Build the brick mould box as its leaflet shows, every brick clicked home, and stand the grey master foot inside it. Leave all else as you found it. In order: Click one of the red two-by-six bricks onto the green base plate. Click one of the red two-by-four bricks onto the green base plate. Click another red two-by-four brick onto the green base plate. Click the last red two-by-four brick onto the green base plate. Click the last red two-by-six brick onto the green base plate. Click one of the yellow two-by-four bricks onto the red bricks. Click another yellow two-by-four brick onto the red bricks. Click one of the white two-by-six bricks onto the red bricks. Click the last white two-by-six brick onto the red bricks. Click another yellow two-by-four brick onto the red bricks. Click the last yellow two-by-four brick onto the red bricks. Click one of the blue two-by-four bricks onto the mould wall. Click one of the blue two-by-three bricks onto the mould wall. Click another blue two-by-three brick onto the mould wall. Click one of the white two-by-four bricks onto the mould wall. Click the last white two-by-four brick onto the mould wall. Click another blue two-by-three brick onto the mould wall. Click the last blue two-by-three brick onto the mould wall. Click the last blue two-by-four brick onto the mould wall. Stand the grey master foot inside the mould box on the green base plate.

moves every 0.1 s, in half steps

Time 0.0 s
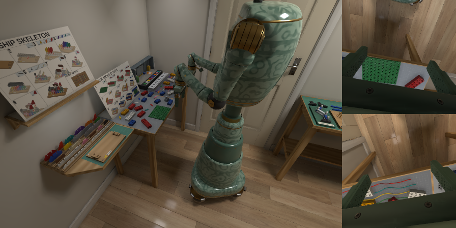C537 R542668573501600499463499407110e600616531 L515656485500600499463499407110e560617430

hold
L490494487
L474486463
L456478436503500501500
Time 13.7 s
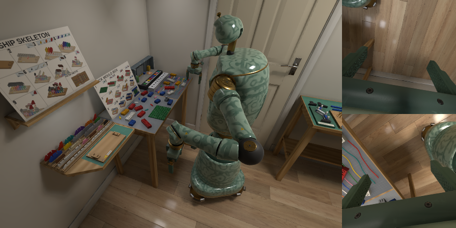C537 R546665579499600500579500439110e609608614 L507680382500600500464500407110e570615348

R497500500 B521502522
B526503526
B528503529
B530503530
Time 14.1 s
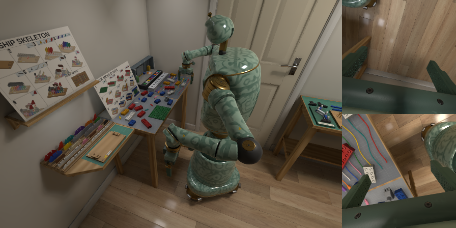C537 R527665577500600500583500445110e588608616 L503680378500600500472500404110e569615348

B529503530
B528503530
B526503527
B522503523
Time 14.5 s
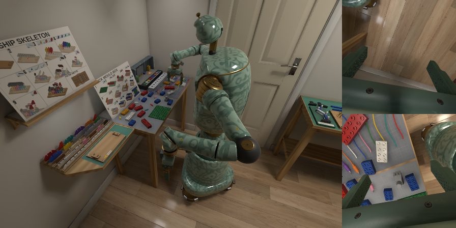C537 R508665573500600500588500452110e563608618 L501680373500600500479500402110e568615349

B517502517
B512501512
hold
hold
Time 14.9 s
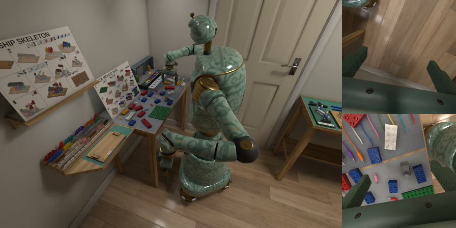C537 R496666571500600500590500456110e552608618 L499680370500600500484500401110e568615349

hold
hold
hold
hold
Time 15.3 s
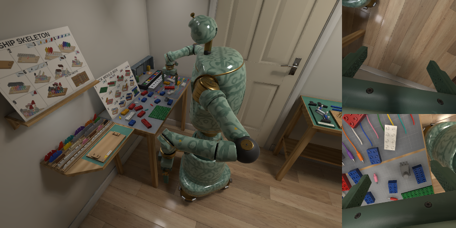C537 R497665571500600500590500456110e553608618 L499680370500600500484500401110e568615349

hold
E498505
E494526
E489554
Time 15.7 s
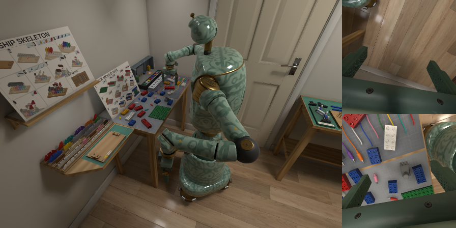C537 R497665571500600500590500456110e553608618 L499680370500600500484500401110e568615349

E485576
E485579
E489559
hold
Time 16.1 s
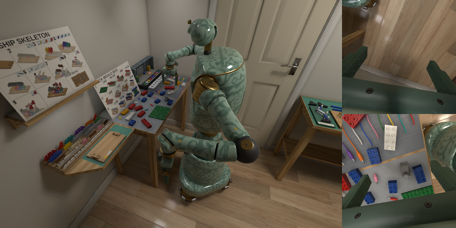C537 R497665571500600500590500456110e553608618 L499680370500600500484500401110e568615349

hold
hold
hold
hold
hold
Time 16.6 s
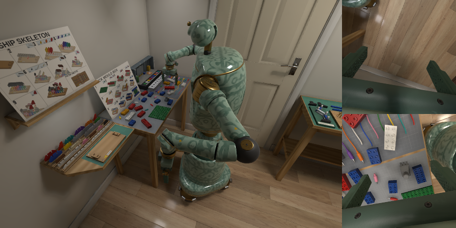C537 R497665571500600500590500456110e553608618 L499680370500600500484500401110e568615349

R499500522500514500500
R496500544500530500460
R494498564500546500460
R493500574500558500460
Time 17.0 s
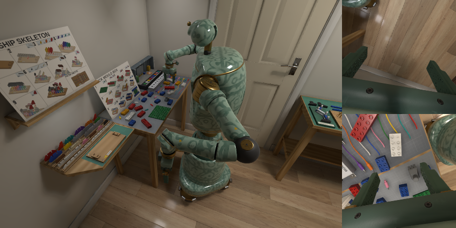C537 R496665579500600500578500438070e557605618 L499680370500600500484500401110e568615349

R492504577500562500476
R492510572500562500500
R492520570500564500500
R492532565500564500500
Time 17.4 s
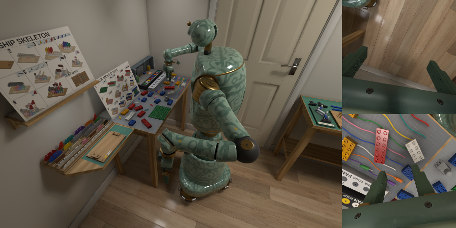C537 R494668596500600499540499408046e562603619 L499680370500600500484500401110e568615349

R494552557501560502500
R495568543501550502500
R498562524502530499500
R499544510
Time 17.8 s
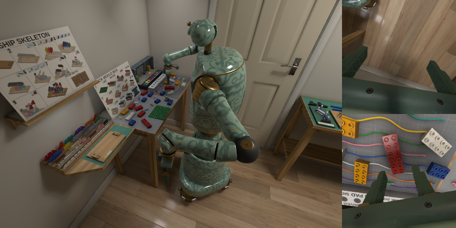C537 R493681605501600500504500400046e561606618 L499680370500600500484500401110e568615349

R500524500501500502500
hold
hold
R500498500
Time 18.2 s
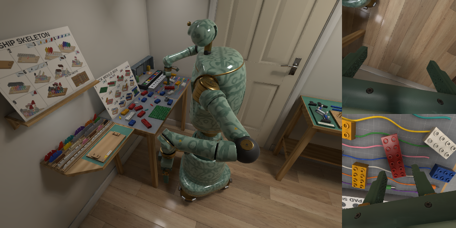C537 R493684606500600500504500400046e561606618 L499680370500600500484500401110e568615349

hold
hold
R505506501
R511514503
R516528507
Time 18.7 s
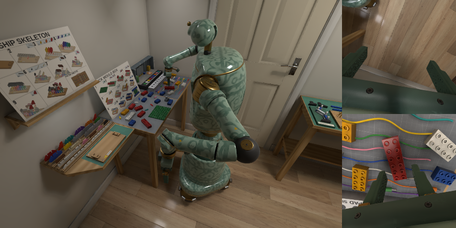C537 R494686606500600500504500400046e562606618 L499680370500600500484500401110e568615349

R518538508500502500500
R512542505
R503538501
R500528500
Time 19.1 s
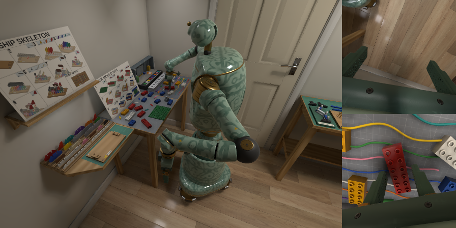C537 R496695607500600500503500400046e561608618 L499680370500600500484500401110e568615349

R502518499
hold
hold
hold
R500500500500500500460
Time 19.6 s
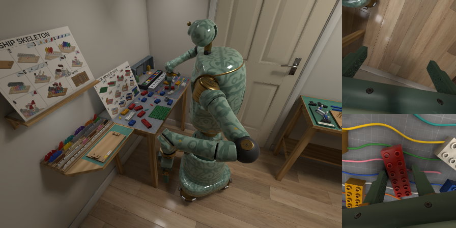C537 R496697607500600500503500400046e561609618 L499680370500600500484500401110e568615349

R500500500500500500460
R500500500500500500460
R500498500500500500490
R500498500500500500490
R500500500500500500490
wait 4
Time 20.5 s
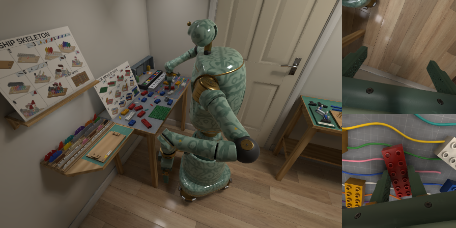C537 R496697607500600500503500400031e560609618 L499680370500600500484500401110e568615349

R502472496
R501444486500498500500
R497428455500488500500
R494426422500478500500
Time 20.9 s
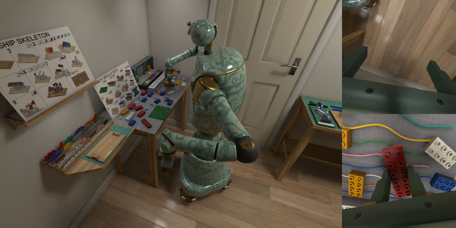C537 R496687602500600500507500400031e562606618 L499680370500600500484500401110e568615349

R492448396499470498500
R490474378499464498500
R490492373499458498500e434536490
R490498373500456500500
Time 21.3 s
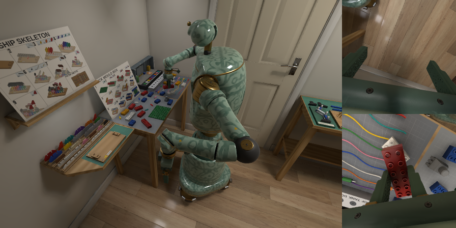C537 R494679577500600500533500406031e553611617 L499680370500600500484500401110e568615349

R491500371500454500500
R491500371499454498500
R490500373497454499500
R492500372498454501500
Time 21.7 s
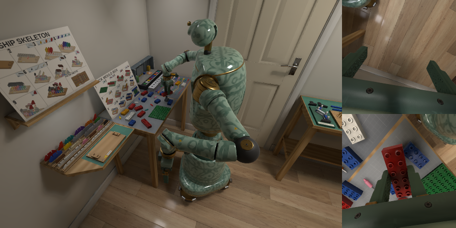C537 R492679553500600501560500420031e532622609 L499680370500600500484500401110e568615349

R492500372500456500500
R491500375500456500500
R490502373498458501500
R491510375498462501500
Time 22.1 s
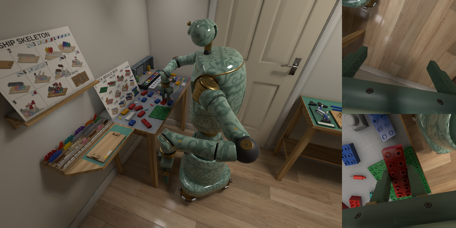C537 R490680521500600501586500449031e509628591 L499680370500600500484500401110e568615349

R492530388497468499500
R493546406497474499500e472552414
R496552442498484501500
R497544476498494501500
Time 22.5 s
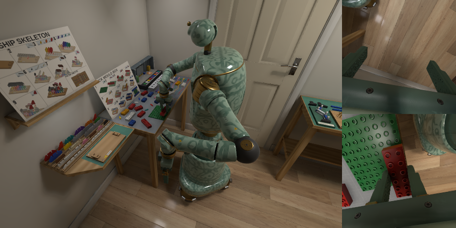C537 R489688501500600501594500467031e501637572 L499681370500600500484500401110e568615349

R501526495498498501500
hold
hold
hold
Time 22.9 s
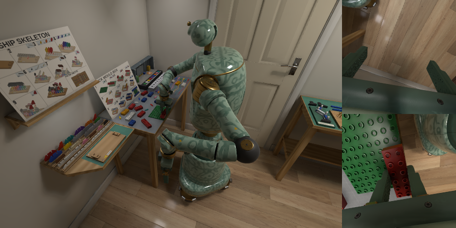C537 R489692500500600500595500468031e503640572 L499680370500600500484500401110e568615349

R498504501
R497508502
R498510501
R498510501
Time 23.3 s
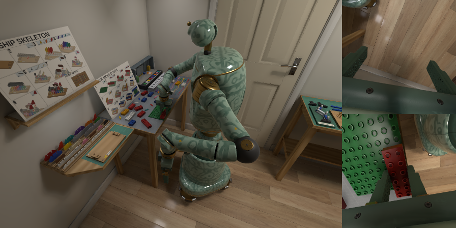C537 R488694500500600500595500467031e503641572 L499680370500600500484500401110e568615349

R500508500
R502506499
R503512501
R503518501
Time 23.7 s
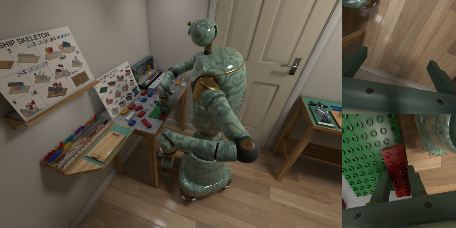C537 R488694500499600500595501467031e504641572 L499680370500600500484500401110e568615349

R503524501
R503528501
R503528501
R503518501
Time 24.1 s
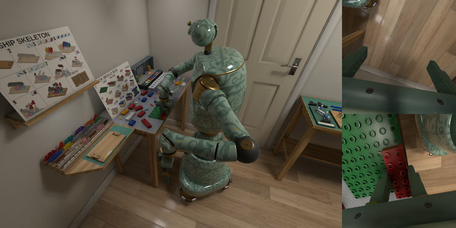C537 R488696500499600500595501468031e504642571 L499680370500600500484500401110e568615349

R503508501
R503498501
R503496501
hold
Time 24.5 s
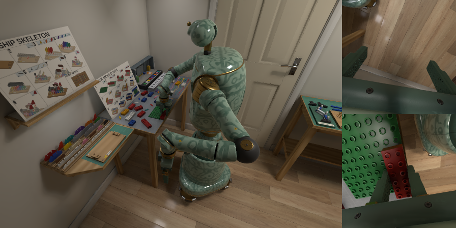C537 R488695500500600500595500467031e504642571 L499680370500600500484500401110e568615349

hold
hold
hold
R500498500500500500510
hold
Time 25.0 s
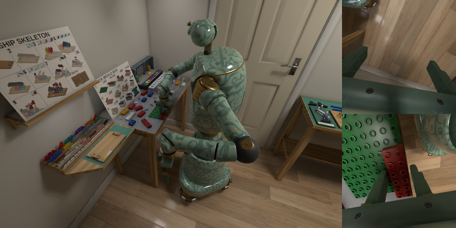C537 R488695500500600500595500467041e504642571 L499680370500600500484500401110e568615349

hold
hold
R500496500
R500474500
R493452504500504500505
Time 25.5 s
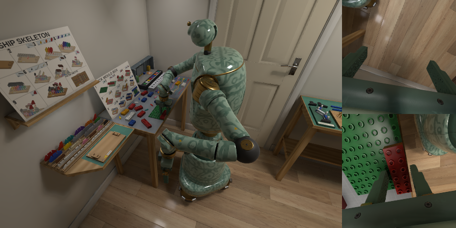C537 R488693500500600500595500467041e503640572 L499680370500600500484500401110e568615349

R456448519500514500500e482464513
R415460537500526500500e488468514
R391478548500534500500e491476512
R384492552500538500500e492482502
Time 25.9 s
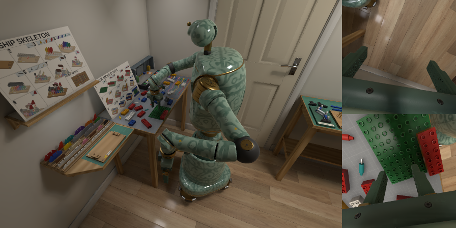C537 R469684508500600500586500448046e500633574 L499680370500600500484500401110e568615349

R380498552500542500500e489486493
R382500551500542500500e484488481
R385502549501536502500
R396504545499530503500
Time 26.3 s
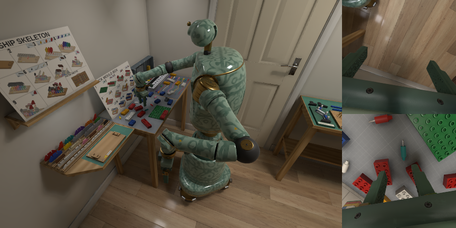C537 R444685519501600500567499426046e496630570 L499680370500600500484500401110e568615349

R432518531499520503500
R464528517502512503500
R485520506
R496508500501500502500
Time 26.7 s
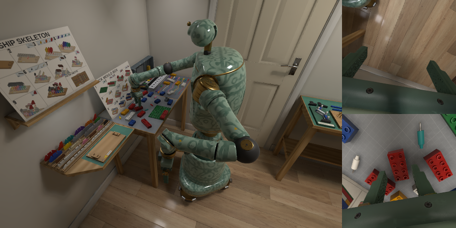C537 R436689523501600500561500421046e494630566 L499680370500600500484500401110e568615349

hold
hold
R503508501
R503518501
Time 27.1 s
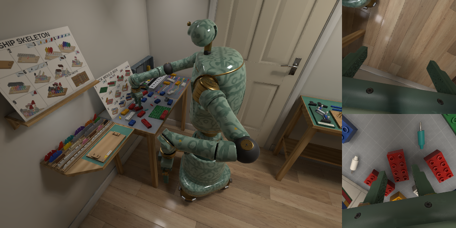C537 R436689522500600500561500421046e495631565 L499680370500600500484500401110e568615349

R501526502
R500530500
R500526500
R500516500
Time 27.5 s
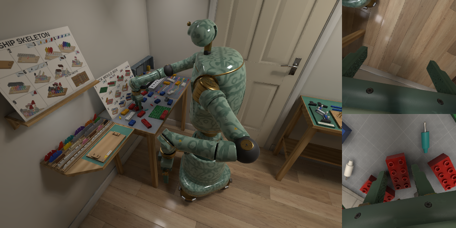C537 R436696523500600500561500421046e495634564 L499680370500600500484500401110e568615349

R500508500
hold
hold
R500498500500500500460
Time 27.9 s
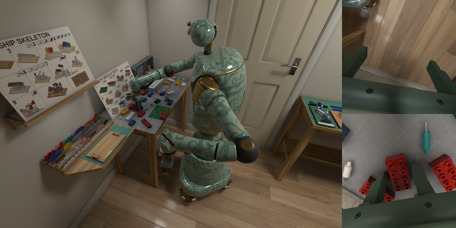C537 R436697523500600500561500421041e496634564 L499680370500600500484500401110e568615349

R500498500500500500460
R502498499500500500469
hold
R501500502
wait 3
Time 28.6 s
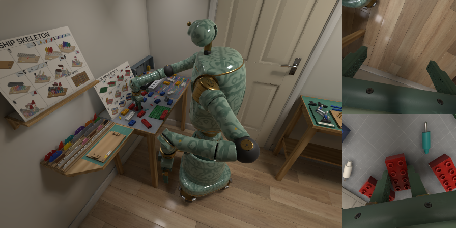C537 R436697523500600500561500421031e496634564 L499680370500600500484500401110e568615349

R506474499
R520448498
R556436497500488500500
R595442495500476500500
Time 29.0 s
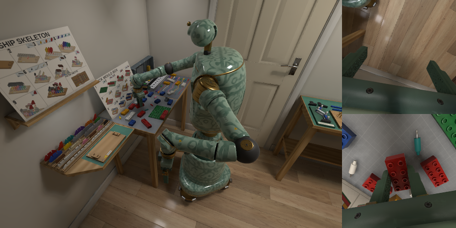C537 R442688522499600500564501423031e497631570 L499681370500600500484500401110e568615349

R617462493499466498500
R629482491501460497500
R632496492501458497500
R632502492500458496500
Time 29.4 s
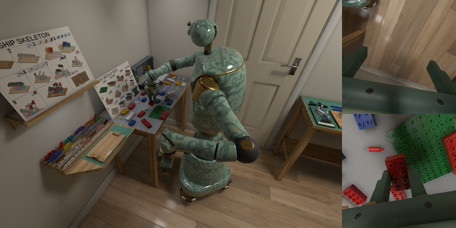C537 R465682521498600500581502441031e505631584 L499680370500600500484500401110e568615349

R629508491500462496500e536516530
R615514490501468497500e532522518
R585520494501478497500e525522511
R550522498501488497500
